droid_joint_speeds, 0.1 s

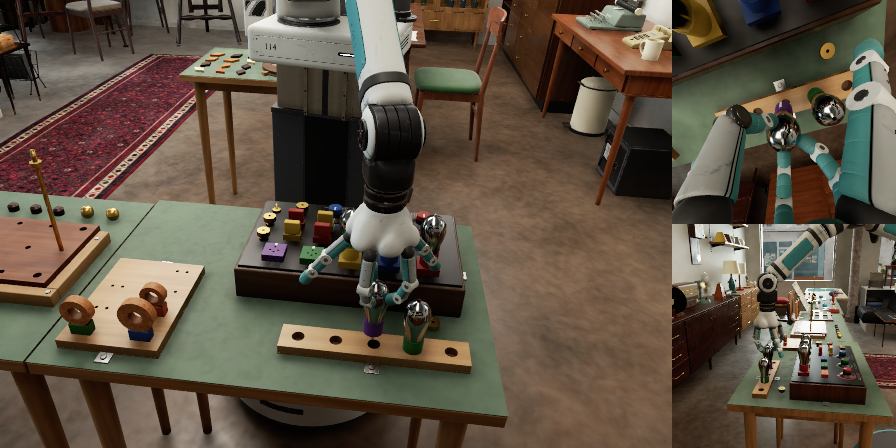R joints -28 63 69 0 48 0, 642 316 131, 0 0 -100, 88 47 0, 36, tips 0 -25 145, 105 -34 136, 15 21 146, -16 22 146, -105 -34 136. Torso joints 812. Base. Camera 1265 424 633, -82 -23 -53, -29 96 3

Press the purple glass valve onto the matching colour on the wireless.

[0.17, -0.61, 0.76, 0.00, -0.15, -0.17, 0.87, 0.000, -0.050, 0.050, -0.016, 0.005, 0.003, 0.030, 0.040, 0.040, -0.029, 0.039, 0.039, 0.017, 0.005, 0.004, 0.000, 0.000, 0.000, 0.00]
